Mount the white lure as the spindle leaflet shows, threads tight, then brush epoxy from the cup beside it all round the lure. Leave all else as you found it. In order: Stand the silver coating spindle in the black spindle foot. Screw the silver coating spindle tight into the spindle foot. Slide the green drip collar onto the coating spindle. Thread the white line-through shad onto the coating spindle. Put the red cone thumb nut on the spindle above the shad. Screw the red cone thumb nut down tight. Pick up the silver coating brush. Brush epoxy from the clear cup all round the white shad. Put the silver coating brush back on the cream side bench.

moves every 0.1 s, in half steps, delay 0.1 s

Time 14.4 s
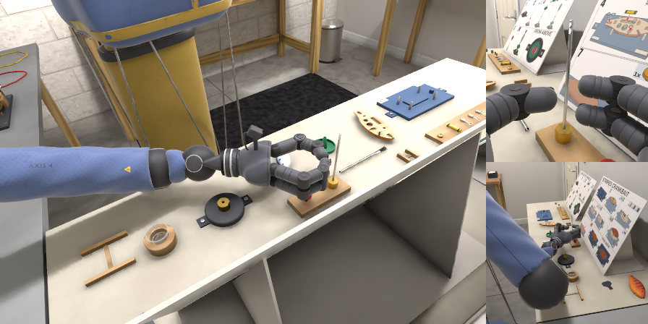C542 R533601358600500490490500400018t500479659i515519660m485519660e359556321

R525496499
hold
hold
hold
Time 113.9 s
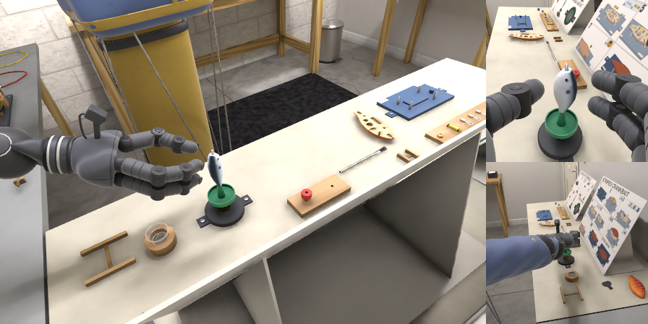C542 R469581346592534522524498403047t500465677i515534678m485534678e290512353

R523464487487460535500
R525466487485458535500e604446421
R530466487483456534500e620436418
R534466488478454533500
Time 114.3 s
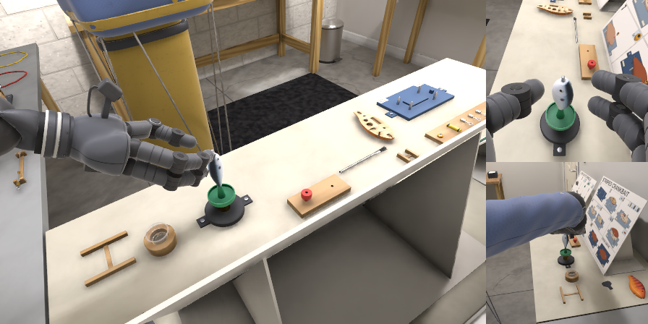C542 R472576344573556540549499413047t500465677i515534678m485534678e306503339

R538468489474450532500
R540472489471448531500
R545480489469448530500
R548486493466448526500
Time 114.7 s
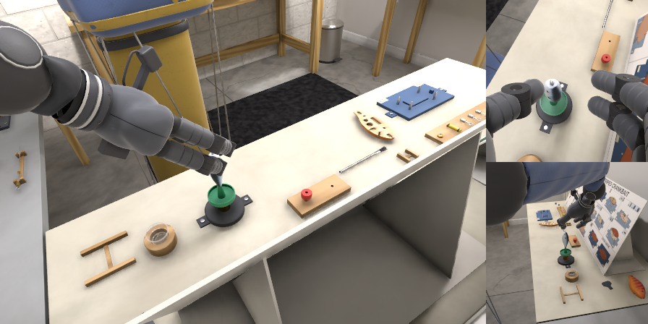C542 R478571340543576548576498434047t500465677i515534678m485534678e335488324

R549496497461442523500e676410469
R551506498457436518500e674414484
R554516499458430514500e667426496
R552528502465420508500e658446507
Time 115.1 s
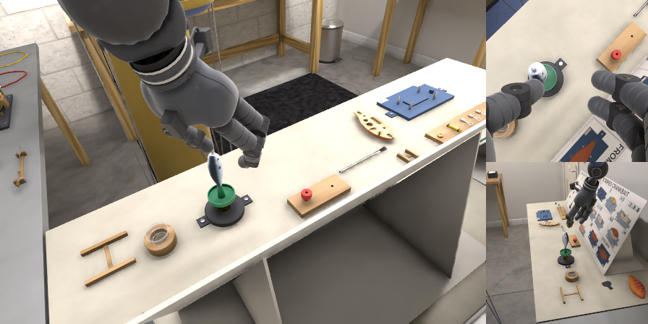C542 R488571338514592537596498471047t500465677i515534678m485534678e369471318

R553534504473410501500e643460514
R550540509481406497500e623474517
R549540511486404494500e605490518
R546544514490404493500e588508517
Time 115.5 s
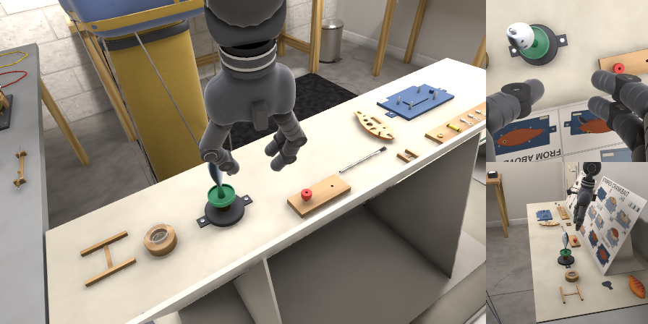C542 R498579338495598521595498532047t500465677i515534678m485534678e398462320

R544544517491406490500e573504517
R543542519493406490500
R544538523495406489500
R544536525497408488500
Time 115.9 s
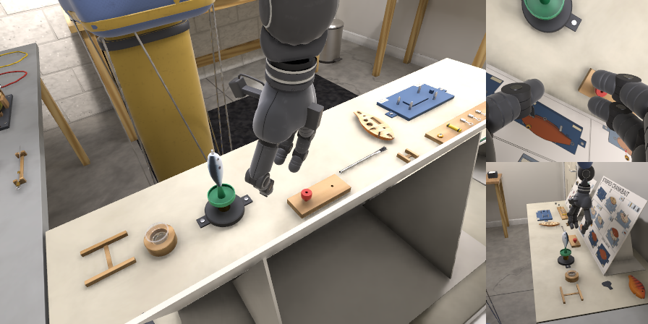C542 R507589340491599510550496586047t500465677i515534678m485534678e415462324

R545534527501408487500e544498515
R544526529503412487500e542496515
R539520528503420489500e540494516
R529512523502440493500
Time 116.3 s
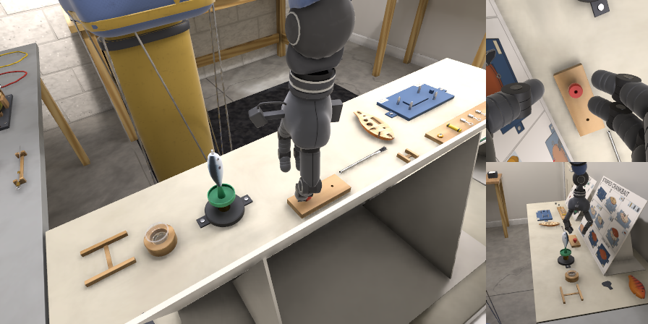C542 R516597346494600506484494599047t500465677i515534678m485534678e425461327

R522506519503458495500
R511500511501478496500
hold
hold
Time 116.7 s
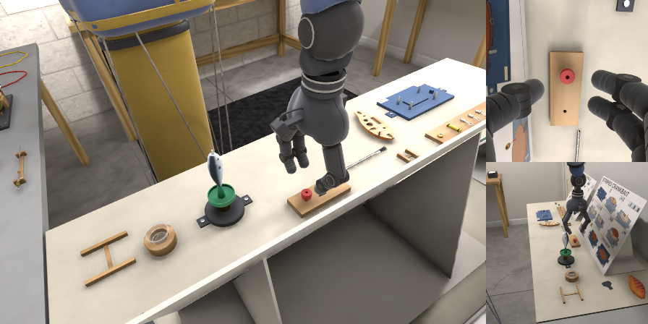C542 R521599349496600506453493588047t500465677i515534678m485534678e430459329

hold
R501522504t500505500i500495500m500495500
R499544504502502501500
R499550504t500505500m500495500
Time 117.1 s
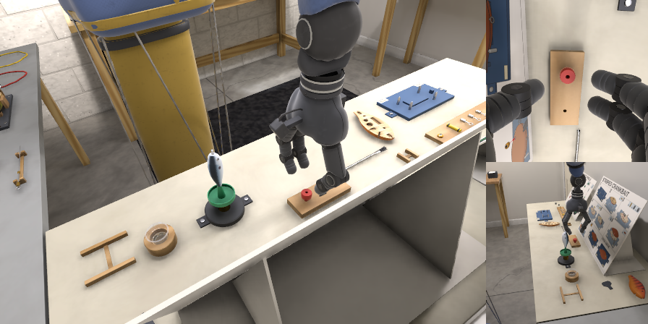C542 R521600349497600506452494588045t500466677i515533678m485533678e430461329

R501540504t500504500i500496500m500496500
R501532504t500503499i500498500m500497499
R499522504t500502500i500498500m500498500
R499512504t500503499m500497499
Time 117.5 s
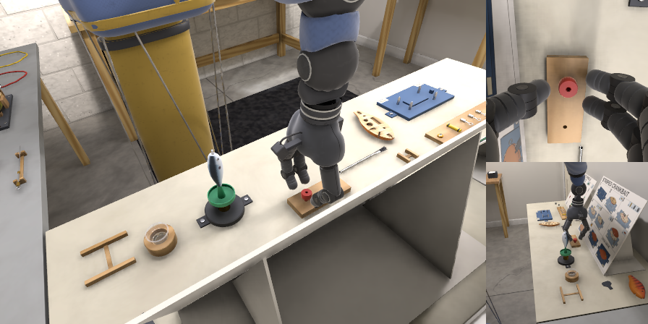C542 R521609349496600507453492588035t500471677i515528678m485528678e432468329

Rt500507498i500495499m500495499
R501498502t500499500i500499500m500500501
Rm500501501
Rt500501502i500498501m500498501
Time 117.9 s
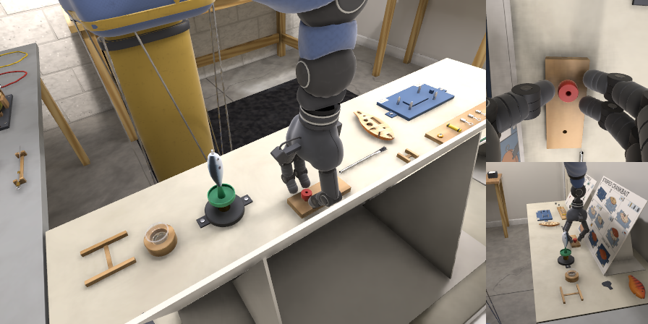C542 R521612349497600507453492588026t500476675i515525677m485524677e432469329

Rt500503501i500496501m500495500
Rt500504500m500494499
Rt500505500i500495500m500494500
Rt500505500i500494500m500495500
